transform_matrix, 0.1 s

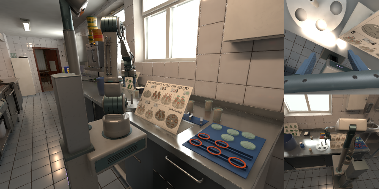R 329 275 236, 0 -1 -100, 54 -84 1, 76. Base. Camera -233 -610 429, 59 76 -25, 79 -62 -3
matrix: 0.842 0.540 0.001 0.329 0.540 -0.842 -0.011 0.275 -0.005 0.010 -1.000 0.236; gripper: 0.076
base: 0.000 0.000 0.000

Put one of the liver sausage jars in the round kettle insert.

matrix: 0.796 0.605 0.001 0.326 0.605 -0.796 -0.003 0.343 -0.001 0.003 -1.000 0.221
base: 0.000 0.000 0.001
